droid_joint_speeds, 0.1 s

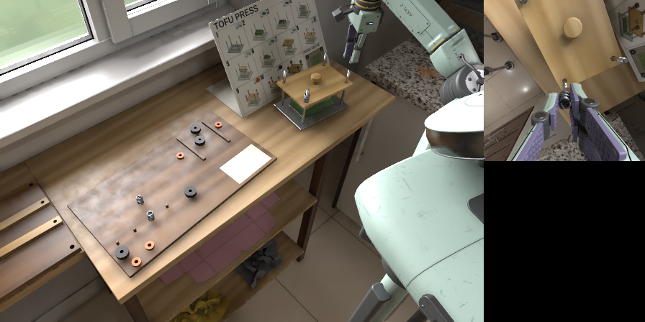R joints 65 117 -72 73 -67 113 -57, 709 -210 204, 0 0 -100, 96 -29 0, 14. Torso joints 587. Base. Camera -40 484 864, 59 -27 -76, -41 -91 1

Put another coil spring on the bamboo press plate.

[0.08, -0.12, -0.03, 0.22, -0.04, -0.12, 0.08, 0.92, 0.000, 0.000, 0.000, 0.00]
